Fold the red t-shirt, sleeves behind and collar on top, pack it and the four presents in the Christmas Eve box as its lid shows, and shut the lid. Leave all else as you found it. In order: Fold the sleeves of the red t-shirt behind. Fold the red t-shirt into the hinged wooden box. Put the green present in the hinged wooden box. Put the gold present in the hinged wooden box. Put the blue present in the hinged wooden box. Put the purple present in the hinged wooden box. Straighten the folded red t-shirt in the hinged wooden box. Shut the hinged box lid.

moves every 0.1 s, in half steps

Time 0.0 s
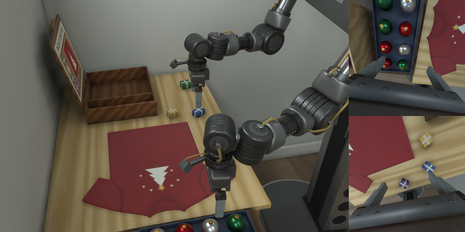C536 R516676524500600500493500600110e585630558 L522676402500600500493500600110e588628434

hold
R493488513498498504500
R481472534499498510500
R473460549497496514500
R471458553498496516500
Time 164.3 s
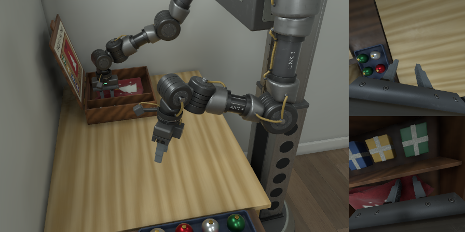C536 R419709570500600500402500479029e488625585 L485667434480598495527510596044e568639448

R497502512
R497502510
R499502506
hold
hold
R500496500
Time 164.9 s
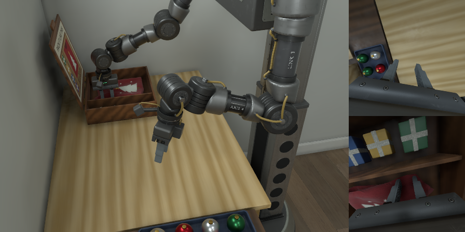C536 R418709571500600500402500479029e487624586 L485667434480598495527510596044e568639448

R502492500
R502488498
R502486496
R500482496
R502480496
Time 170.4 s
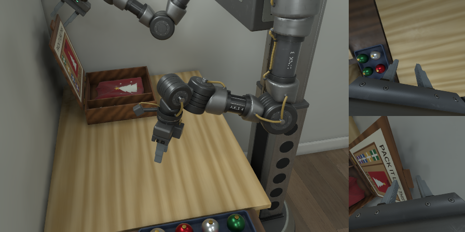C536 R383611568427567489434426490047e484621578 L485667434480598495527510596044e568639448

hold
hold
hold
R492512499500500498504
R486524497500500496508
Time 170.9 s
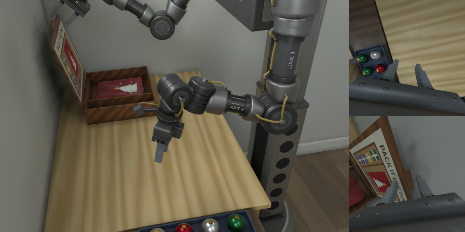C536 R383612568427567489433426490049e484621578 L485667434480598495527510596044e568639448

R481528496500500496500
R481526496502500496500
R486520497
R488514497500500500497
R488512497
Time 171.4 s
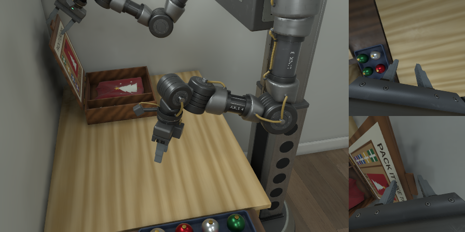C536 R378619567429569490431428490055e482621583 L485667434480598495527510596044e568639448

R488512497
R486514497
R486512497
R492508499
hold
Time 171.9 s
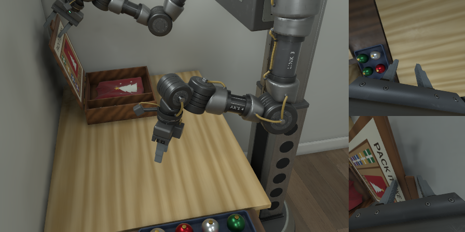C536 R375621567429569490431428490053e481620585 L485667434480598495527511596044e568639448

hold
hold
R504500500500500500497
R510496501498500502500
R519496504498500504500
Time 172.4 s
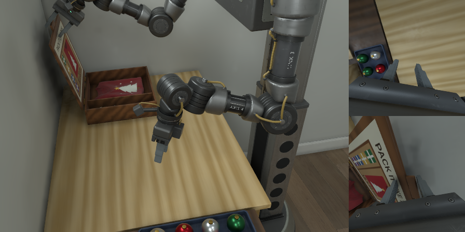C536 R377621567428569489432427490050e482620584 L485667434480598495527510596044e568639448

R525492506499500506500
R531492507499500508500
R533492507499500510496
R537494508499500510500
R541498508499500510500
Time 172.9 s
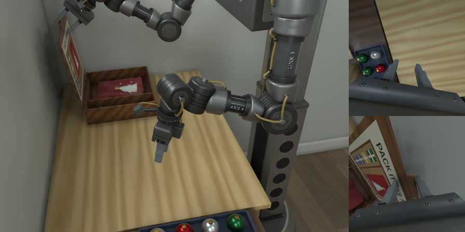C536 R385619569422562488439422491046e490626585 L485667434480598495527510596044e568639448

R545498510499500510500
R549498511497500512496
R551500511497500512500
R553502511497500512500
R553504511497500512500
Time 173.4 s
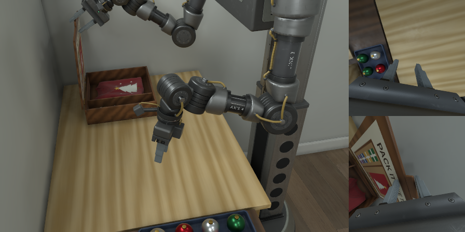C536 R399618571416553487448415492043e505633587 L485667434480598495527510596044e568639448

R554506513499500512497
R553506511499500510500e567518509
R545506510499500508500
R529504505
R510502501
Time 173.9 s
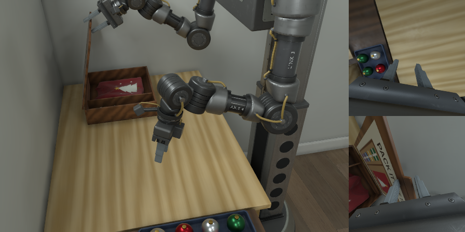C536 R410620574412546487454411493040e520638590 L485667434480598495527510596044e568639448

hold
hold
hold
hold
R516502502500500502497
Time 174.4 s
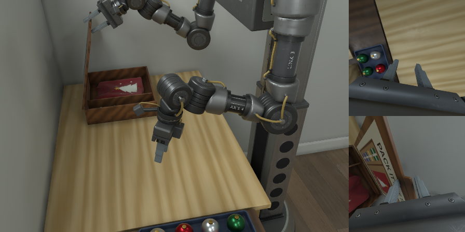C536 R410620574412546487454411493040e520638590 L485667434480598495527510596044e568639448

R531508507498500504500e540506502
R543512510499500506500e558508500
R551514511499500508497e570508499
R556518513499500508500e580506498
R558522512499500508497e586502495
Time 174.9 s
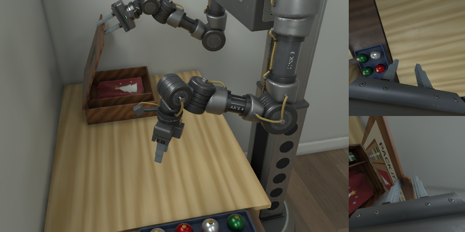C536 R423624576410541486459409494031e536640590 L485667434480598495527510596044e568639448

R558526512499500508500e592496493
R558530512499500508497e594492493
R558534512499500506500e590488495
R559538512500500504496e586486497
R556540513e578482498
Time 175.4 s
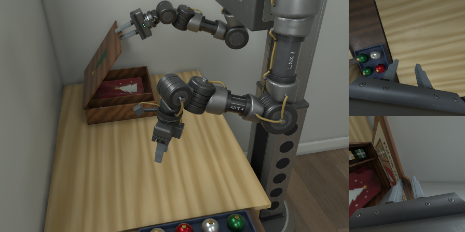C536 R438633580408536486465407494024e560637589 L485667434480598495527510596044e568639448

R554544513500500500500e572480499
R551548511e568478495
R549550509
R547550509
R545552510
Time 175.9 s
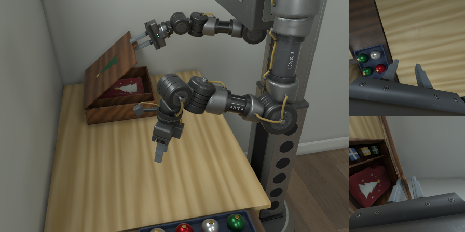C536 R452646582408536486464407494024e578631588 L485667434480598495527510596044e568639448

R543556510
R539560508500500498500
R537562506
R533560507
R529560505
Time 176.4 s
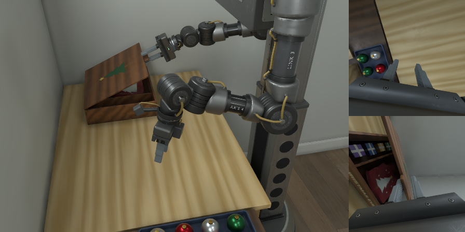C536 R461660584408537486464407495024e587627587 L485667434480598495527510596044e568639448

R527558505
R522556504
R519556504
R515552505e496502496
R512550503
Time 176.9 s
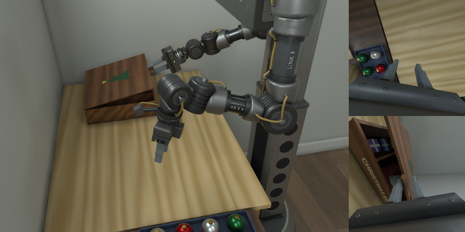C536 R467677586408537486464407494024e588626587 L485667434480598495527511596044e568639448

R510544501
R508538501
R504522502
hold
hold
R502506500
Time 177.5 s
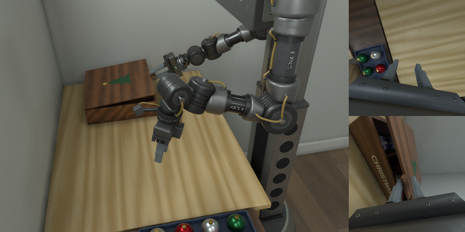C536 R468683586408537486464407494024e586627587 L485667434480598495527510596044e568639448

R502514502
R502520502
R502518500
R502518500
R502516500
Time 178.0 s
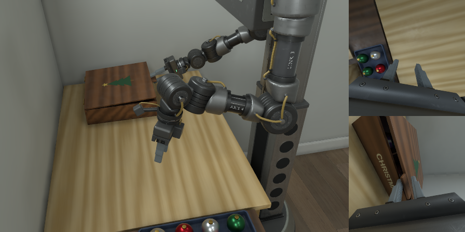C536 R468688586408537486464407494024e585628588 L485667434480598495527510596044e568639448

R500514500500500498500
R500512500
R500510500
R502510500
R502510500
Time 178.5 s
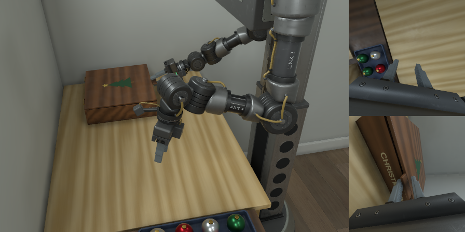C536 R468691586408538486463407494024e584628588 L485667434480598495527510596044e568639448

R500510500
R500510500
R500510500
hold
R500502500
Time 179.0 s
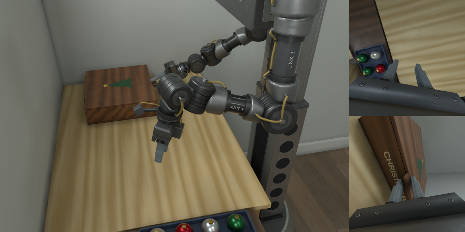C536 R469693586408537486463407494024e582629589 L485667434480598495527510596044e568639448

hold
hold
R512494501500500500515
R524488504500500500528
R531486505
R533484505500500500533
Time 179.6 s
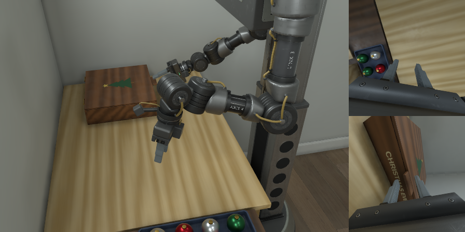C536 R472692587408538486463407494040e586627589 L485667434480598495527510596044e568639448

R533482505
R530478503500500498515e531480491
R524470502502500496500
R518464500501500494511
R516460498501500494500
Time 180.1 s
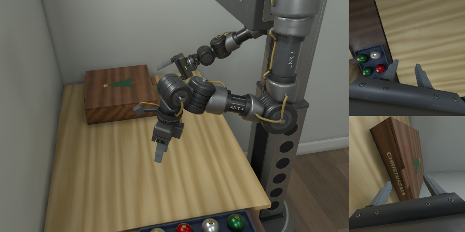C536 R480685587410541486460409494088e594622587 L485667434480598495527510596044e568639448

R514456499501500492511
R512454499501500492500
R512454499501500492511
R512454499501500492500
R512458499501500492500
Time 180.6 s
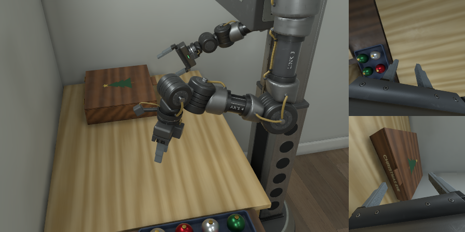C536 R483673587413548487453412493110e602616587 L485667434480598495527510596044e568639448

R508474499
R502492498500500498500
hold
R498500500
hold
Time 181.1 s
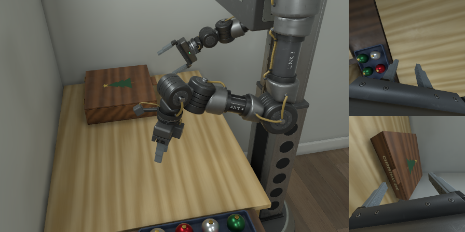C536 R484669587414550487451413493110e603615587 L485667434480598495527510596044e568639448

hold
hold
hold
hold
hold
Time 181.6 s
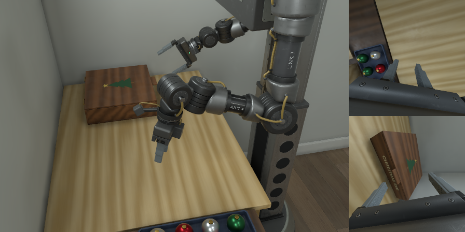C536 R484669587414550487451413493110e603615587 L485667434480598495527510596044e568639448

hold
hold
hold
hold
hold
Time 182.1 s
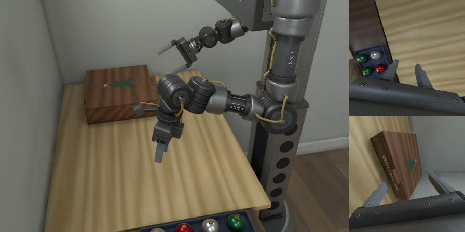C536 R484669587414550487451413493110e603615587 L485667434480598495527510596044e568639448

done
